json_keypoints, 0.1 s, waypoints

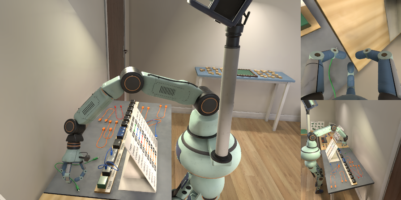R 583 276 72, -5 51 -86, 83 50 25, 26, tips 0 -21 132, 18 10 133, -18 10 133. Base. Camera 190 1021 843, 6 -91 -41, -100 -8 4
{"arm": {"points": [588.9, 214.2, 174.4, 564.0, 264.2, 65.7, 602.3, 287.2, 77.4], "thumb": [0.0, -21.1, 132.5], "index": [18.1, 10.5, 132.9], "middle": [-18.5, 10.5, 132.7]}, "base": [0.0, 0.0, 0.000]}

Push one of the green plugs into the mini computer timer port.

{"arm": {"points": [592.8, 192.5, 167.9, 550.5, 230.9, 59.9, 578.8, 265.3, 70.8], "thumb": [0.0, -21.0, 132.5], "index": [17.7, 10.2, 132.3], "middle": [-18.6, 10.4, 132.6]}, "base": [-0.3, 0.4, 0.000]}
